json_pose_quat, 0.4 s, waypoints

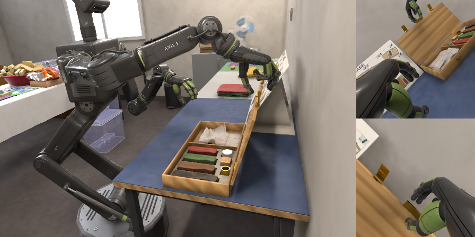R 692 -364 244, 21 1 -98, 98 3 21, 37, tips 15 21 124, 24 73 125, 6 73 125, -10 40 66, -21 39 60. L 441 -16 104, 40 -30 -86, -67 54 -50, 60, tips 15 -9 124, 24 -85 125, 6 -84 125, -10 -40 66, -21 -39 60. Base. Camera 564 -1076 446, -15 91 -37, 99 13 -9
{"right": {"position": [0.692, -0.364, 0.244], "rotation": [0.073, 0.693, 0.713, 0.078], "gripper": 0.037, "thumb": [0.015, 0.021, 0.124], "index": [0.024, 0.073, 0.125], "middle": [0.006, 0.073, 0.125], "ring": [-0.010, 0.040, 0.066], "little": [-0.021, 0.039, 0.060]}, "left": {"position": [0.441, -0.016, 0.104], "rotation": [0.120, -0.420, 0.869, -0.232], "gripper": 0.060, "thumb": [0.015, -0.009, 0.124], "index": [0.024, -0.085, 0.125], "middle": [0.006, -0.084, 0.125], "ring": [-0.010, -0.040, 0.066], "little": [-0.021, -0.039, 0.060]}, "base": [0.000, 0.000, 0.000]}

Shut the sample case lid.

{"right": {"position": [0.653, -0.356, 0.237], "rotation": [0.072, 0.692, 0.714, 0.080], "gripper": 0.027, "thumb": [0.015, 0.029, 0.123], "index": [0.024, 0.069, 0.125], "middle": [0.006, 0.069, 0.125], "ring": [-0.010, 0.041, 0.066]}, "left": {"position": [0.442, -0.015, 0.104], "rotation": [0.121, -0.421, 0.869, -0.231], "middle": [0.006, -0.085, 0.125]}}
